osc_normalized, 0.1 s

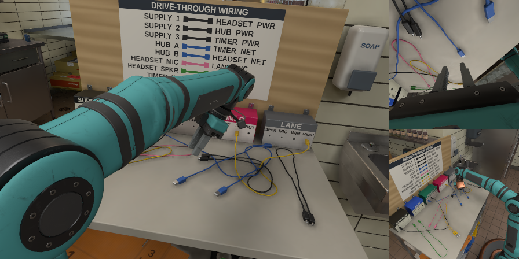R 600 -327 101, -7 46 -88, -98 -18 -1, 29. Base. Camera -28 -227 490, 88 -14 -46, -12 -99 6

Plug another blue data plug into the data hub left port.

[-0.051, 0.056, -0.062, -0.004, -0.003, 0.159, 0.48, 0.000, 0.000, 0.000]
